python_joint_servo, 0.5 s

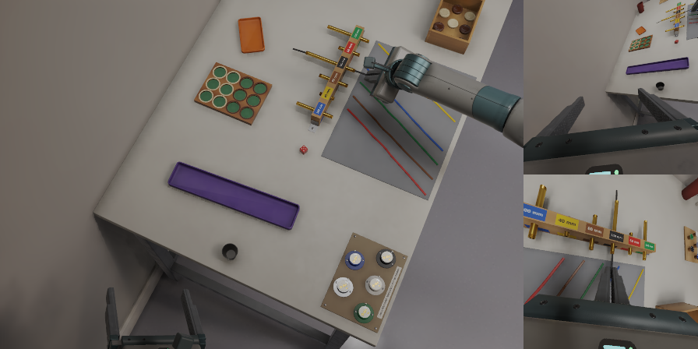R joints 42 40 -45 53 -143 49 -5, 767 -566 31, 48 -22 -85, 21 -91 36, 4. L joints 27 -5 18 111 26 -92 115, 726 220 296, 74 -39 -55, -65 -64 -41, 128. Torso joints 878. Base. Camera 407 215 1406, 27 -26 -93, -75 -66 -3
right.servo_j([0.729, 0.697, -0.789, 0.927, -2.492, 0.849, -0.089])
right.gripper.move(0.004)
left.servo_j([0.471, -0.084, 0.319, 1.940, 0.452, -1.604, 2.000])
left.gripper.move(0.128)
torso.move(0.878)
base.move(0.000, 0.000, 0.000)

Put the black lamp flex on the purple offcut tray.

right.servo_j([0.502, 0.953, -0.766, 1.362, -2.517, 0.974, 0.100])
right.gripper.move(0.000)
left.servo_j([0.471, -0.084, 0.319, 1.938, 0.452, -1.604, 1.999])
